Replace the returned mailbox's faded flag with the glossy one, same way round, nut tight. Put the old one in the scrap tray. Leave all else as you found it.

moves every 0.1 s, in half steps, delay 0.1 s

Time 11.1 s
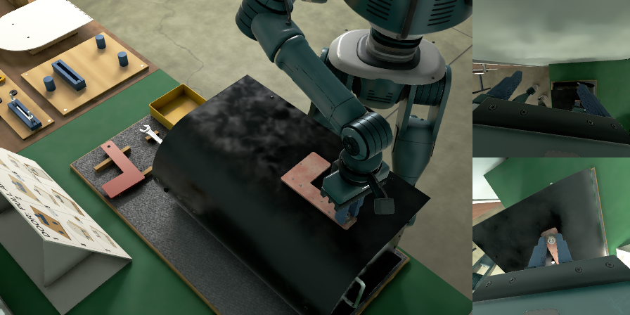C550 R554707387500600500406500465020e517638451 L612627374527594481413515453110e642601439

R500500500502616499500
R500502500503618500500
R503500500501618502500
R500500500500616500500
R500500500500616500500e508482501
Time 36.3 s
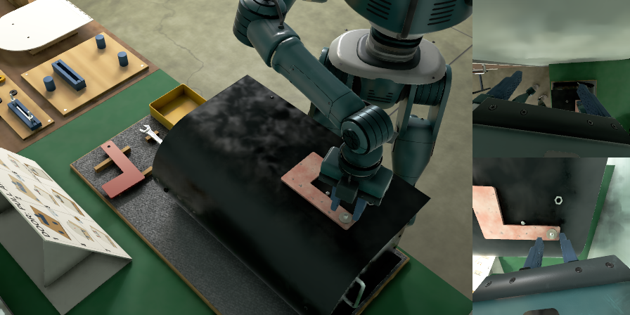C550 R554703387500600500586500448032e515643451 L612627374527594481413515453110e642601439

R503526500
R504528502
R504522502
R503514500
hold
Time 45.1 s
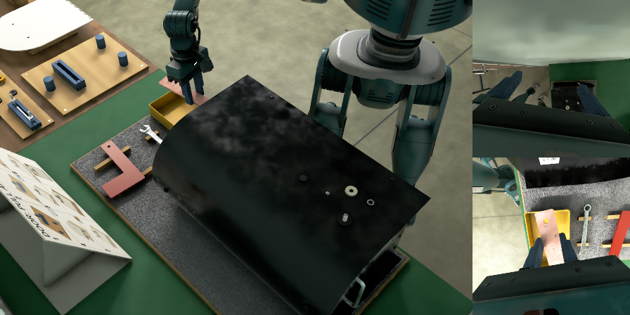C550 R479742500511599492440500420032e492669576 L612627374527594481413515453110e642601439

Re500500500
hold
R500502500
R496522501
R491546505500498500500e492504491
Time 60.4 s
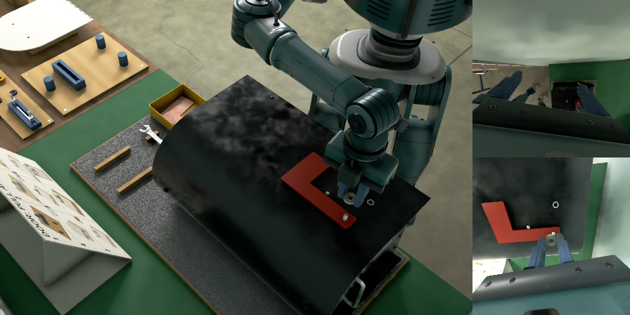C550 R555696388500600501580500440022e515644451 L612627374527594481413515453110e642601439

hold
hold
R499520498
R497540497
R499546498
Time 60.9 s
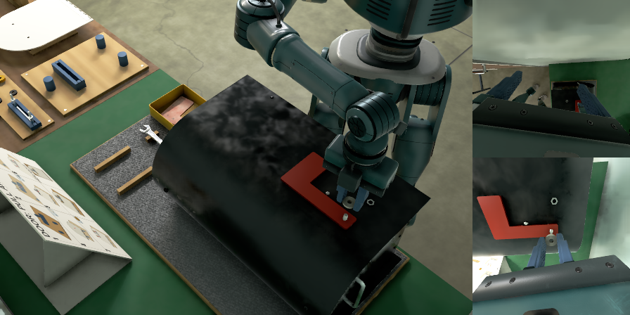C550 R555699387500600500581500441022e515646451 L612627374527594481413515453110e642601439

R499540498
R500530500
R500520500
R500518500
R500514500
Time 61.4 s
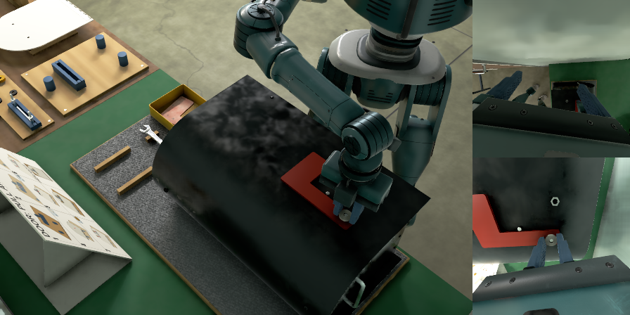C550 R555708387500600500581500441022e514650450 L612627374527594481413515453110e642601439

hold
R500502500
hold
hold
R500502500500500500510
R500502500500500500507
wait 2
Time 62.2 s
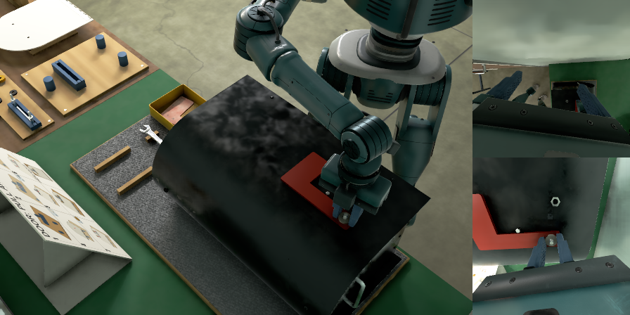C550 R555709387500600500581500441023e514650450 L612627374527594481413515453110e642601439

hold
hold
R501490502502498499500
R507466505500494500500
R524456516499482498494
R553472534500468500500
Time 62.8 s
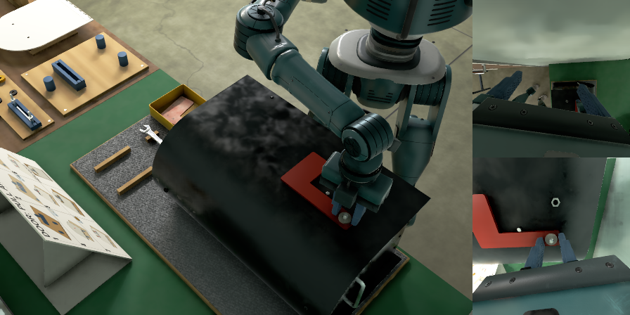C550 R556704388500600500583500444029e514647451 L612627374527594481413515453110e642601439

R562492539500466500495
R551502533500476500500
R531506521500486500500
R515504511
hold
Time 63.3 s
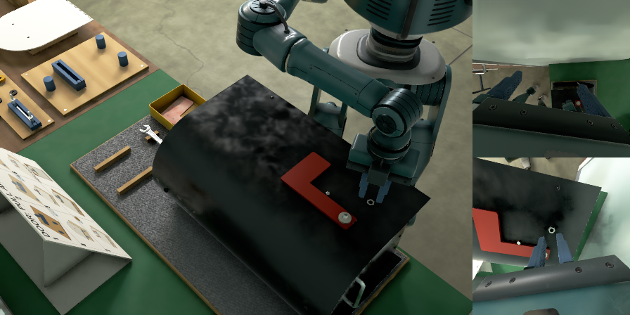C550 R568703396500600500593500463022e516647450 L612627374527594481413515453110e642601439

hold
hold
R501520502500498500500
R503538503
R501542502500498500500
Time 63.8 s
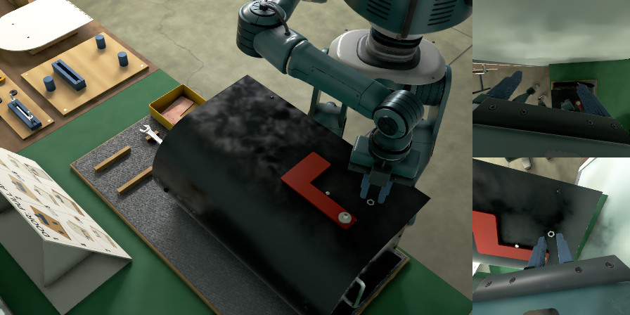C550 R568707397500600500594500465022e516649450 L612627374527594481413515453110e642601439

R500532500
R500518500
hold
R500502500500500500478
hold
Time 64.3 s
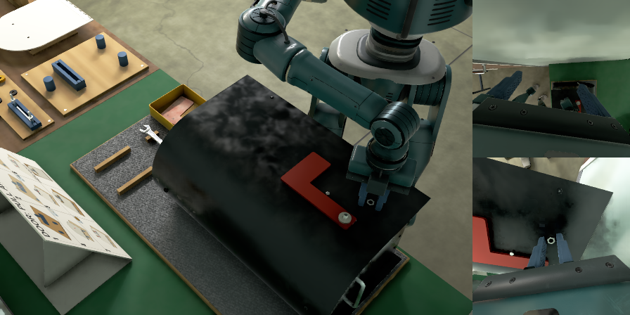C550 R568711397500600500594500465019e515651450 L612627374527594481413515453110e642601439

hold
hold
hold
hold
R503482500
R499458498502498499500
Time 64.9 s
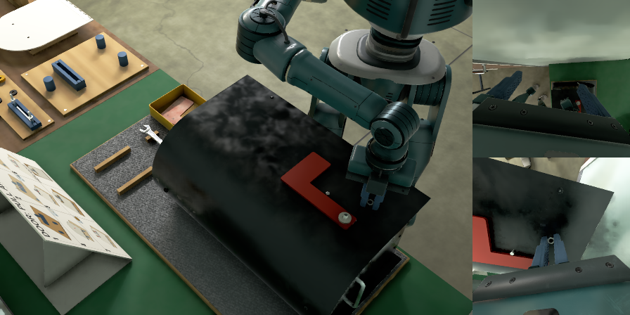C550 R568711397500600500594500465012e516650450 L612627374527594481413515453110e642601439

R487442490500484500500
R470442481500468500500
R456462469500454500500
R445486463500448500500
R447498466500456500500
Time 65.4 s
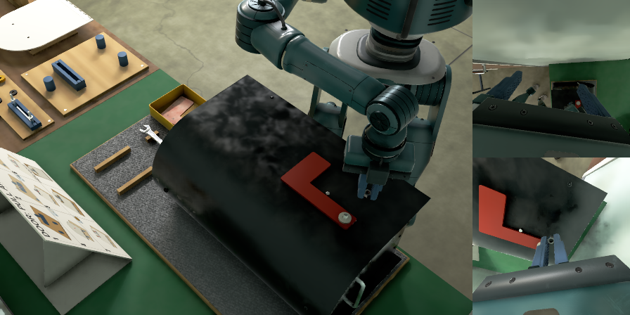C550 R561699391500600500600500491012e515646451 L612627374527594481413515453110e642601439

R461500475500470500500
R481500487498484501500
hold
hold
hold
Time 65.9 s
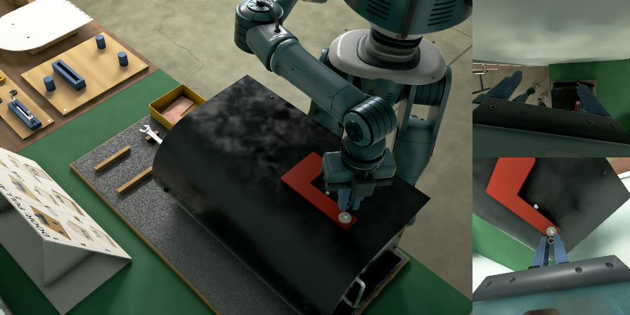C550 R554699387500600500599500511012e514646451 L612627374527594481413515453110e642601439

R502516499
R502528499
R502532499
R500524500
R500518500
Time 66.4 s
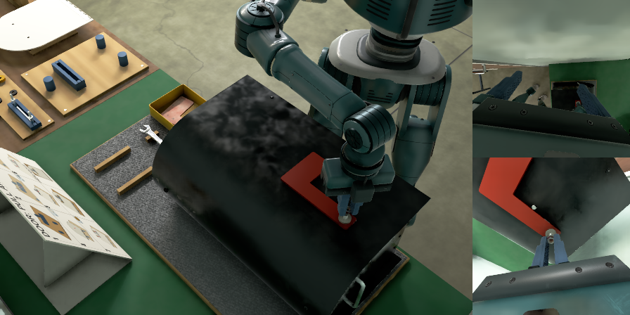C550 R555704387500600500599500511012e515649450 L612627374527594481413515453110e642601439

R500514500
R500510500
R500508500500508500500
R500506500500548500500
R500506500502592499500
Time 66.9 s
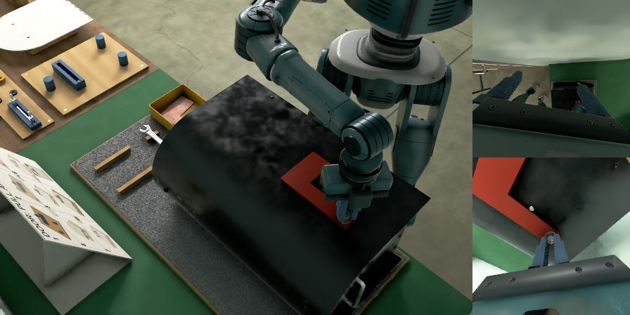C550 R555707387500600500600500504012e515650450 L612627374527594481413515453110e642601439

R500506500502614499500e502494499
R500506500502618499500
R502506499502616499500
R502506499502618499500
R502506499502620499500
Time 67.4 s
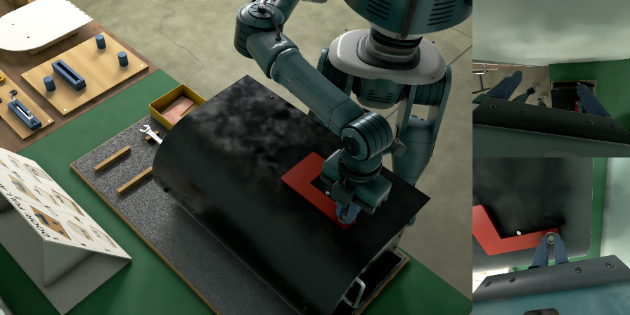C550 R554707387500600500554500416012e515649450 L612627374527594480413515453110e642601439

R502506499502618499500
R503506497502616499500
R503506497502618499500
R503506497500618500500
R502506496500618500500
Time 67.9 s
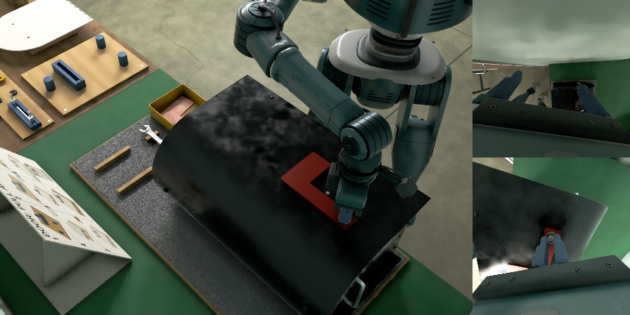C550 R554707387500600500450500413012e515648451 L612627374527594480413515453110e642601439

R502506496502618499500
R502506496500618500500e503490500
R502506496500618500500
R502506496500618500500
R500506494500618500500
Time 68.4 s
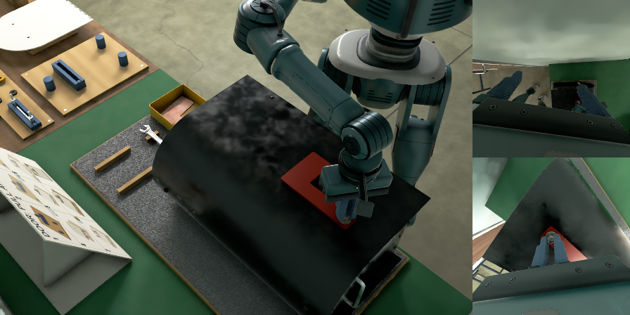C550 R555707387500600500400500504012e515646451 L612627374527594480413515453110e642601439

R500506494500620500500
R500506494500620500500
R499506496500618500500
R499506496502618499500
R499506496502618499500
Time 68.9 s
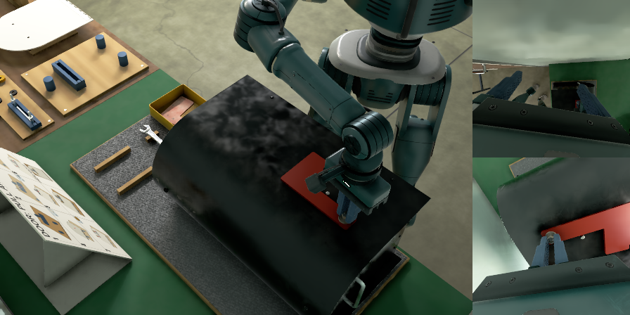C550 R555707387500600500448500586012e515645451 L612627374527594480413515453110e642601439

R499506496500618500500
R500506497500610500500
R500506497502570499500
hold
hold
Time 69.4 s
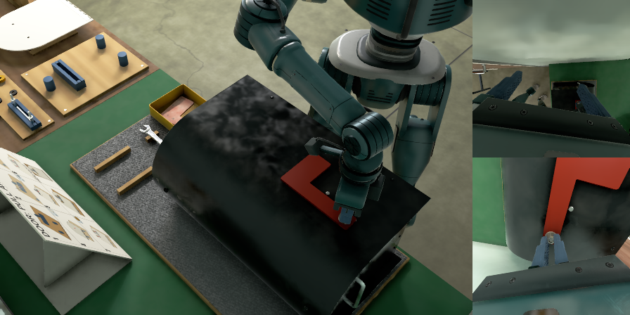C550 R555707387500600500540500592012e515644451 L612627374527594481413515453110e642601439

R499506498500502500500
hold
hold
R499506498500500500510
R499506498500500500508
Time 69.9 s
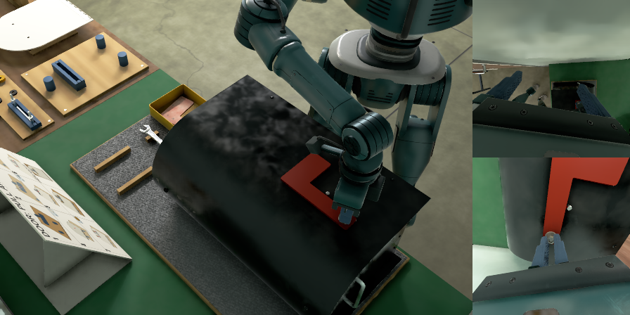C550 R555707387500600500541500591012e515644451 L612627374527594481413515453110e642601439

hold
hold
R501498502500492500500
R500498500500452500500
R500496500500408500500
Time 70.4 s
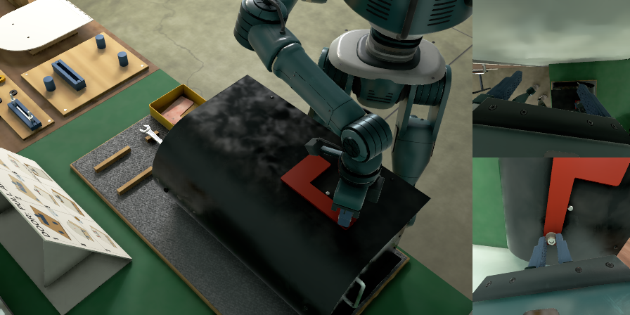C550 R555707387500600500534500594020e515645451 L612627374527594481413515453110e642601439

R500496500500388500500
R501496502498384501500e500496500
R501498502498384501500
R500498500500384500500
R500500500500384500500
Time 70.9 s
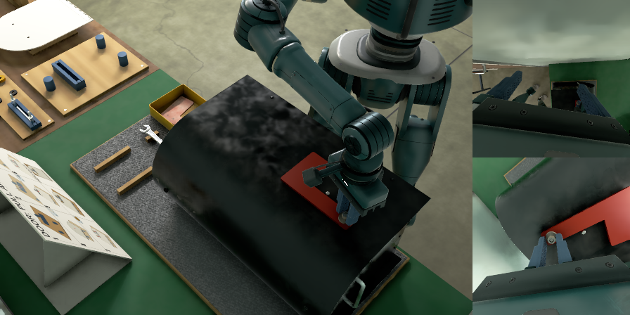C550 R555707387500600500436500577020e515645450 L612627374527594481413515453110e642601439

R500500500499384498500
R500500500499382498500
R500500500498382501500
R500500500498384501500
R500500500500384500500
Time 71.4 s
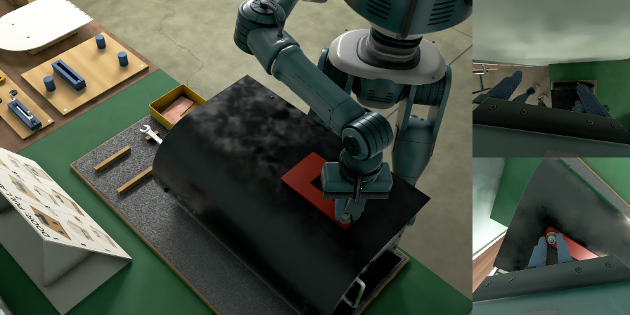C550 R555706387500600500402500479020e515647450 L612627374527594481413515453110e642601439

R499500498500384500500
R500500500499382498500
R500500500499382498500
R500500500498384501500
R500500500498384501500
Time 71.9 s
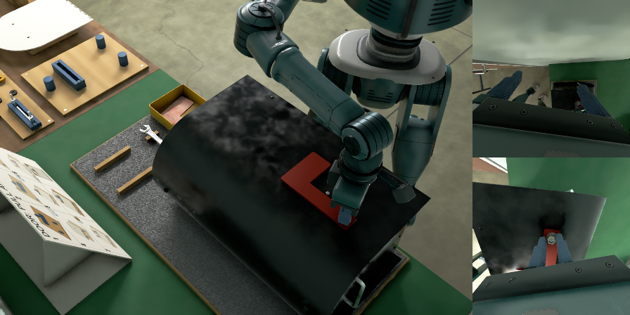C550 R555706387500600500464500407020e515648450 L612627374527594481413515453110e642601439

R500502500500384500500
R500502500500384500500
R500500500500384500500
R500500500500384500500
R500500500500384500500
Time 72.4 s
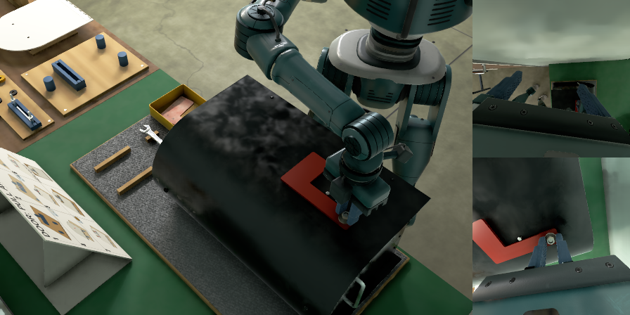C550 R555707387500600500573500432020e515650450 L612627374527594481413515453110e642601439

R500500500498384501500
R500500500497392500480
R500500500500432500500
R500500500500474500500
R500500500500496500500
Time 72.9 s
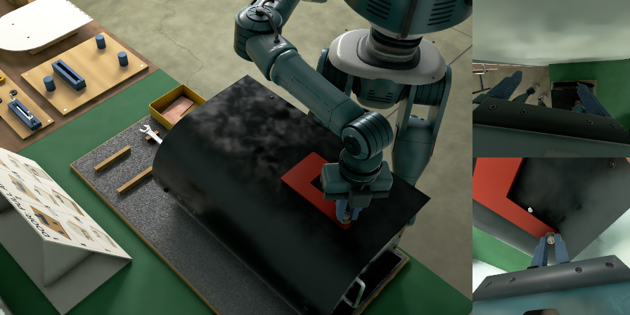C550 R555707387500600500600500509013e514650450 L612627374527594481413515453110e642601439

R500500500500508500500
R500500500500550500500
R502500499502592499500e501492502
R502500499502612499500
R502500499500616500500
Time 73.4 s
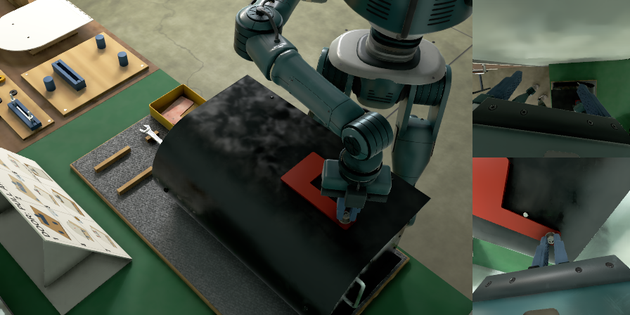C550 R555707387500600500597500476012e514649450 L612627374527594481413515453110e642601439

R502500499500618500500
R502500499502618499500
R502500499502616499500
R502500499502616499500
R502500499500616500500
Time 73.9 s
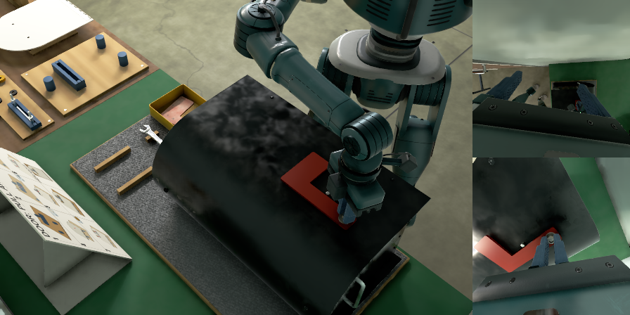C550 R555707387500600500513500401012e515649450 L612627374527594481413515453110e641602439

R502500499500618500500
R502500499502618499500
R502500499500616500500
R502500499500616500500
R502500499502618499500e501486502
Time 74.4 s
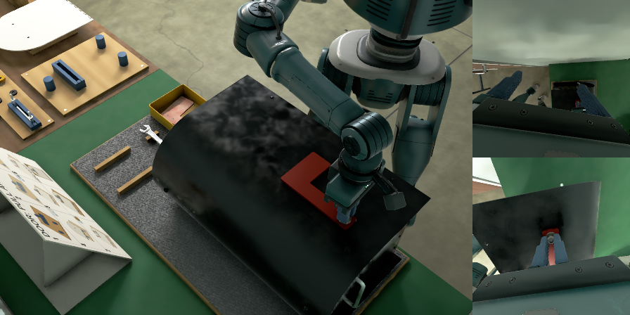C550 R555707387500600500418500443012e515648451 L612627374527594481413515453110e641602439

R502500499500618500500
R502500499500616500500
R502500499500616500500
R502500499500616500500
R502500499502616499500
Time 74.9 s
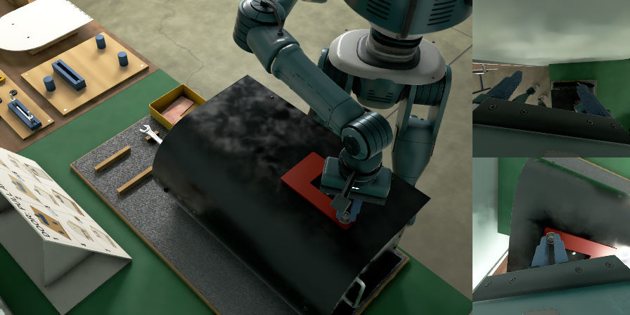C550 R555707387500600500412500547012e515645451 L612627374527594481413515453110e642601439

R502500499502616499500
R502500499502618499500
R502500499502618499500
R502500499502618499500
R502500499502608499500
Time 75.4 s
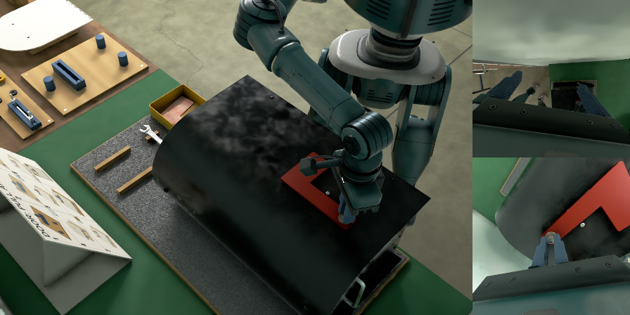C550 R555707387500600499501501600012e515644451 L612627374527594481413515453110e642601439

R502500499502568499500
R502500499502524499500
hold
hold
R502500499502500499510
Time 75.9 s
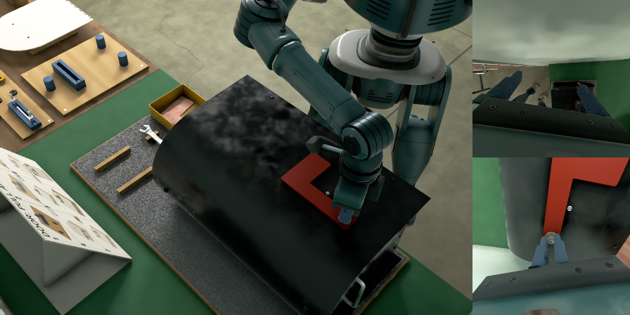C550 R555707387500600500541501591012e515643451 L612627374527594481413515453110e642601439

R502500499502500499508
hold
hold
R500500500500472500500
R500500500498426501500
